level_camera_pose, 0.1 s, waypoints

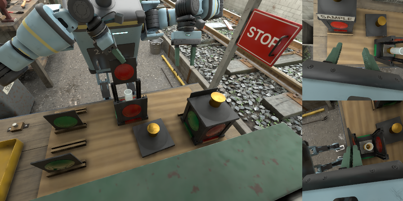R -109 300 503, 46 88 14, 30 -1 -96, 4. L 155 317 517, 6 87 -50, -99 0 -12, 55. Base. Camera 578, 3 73 68, 100 -3 0
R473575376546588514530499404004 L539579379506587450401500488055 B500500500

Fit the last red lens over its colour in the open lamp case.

R473582376546588513530499405000 L539579379505587450401500489055
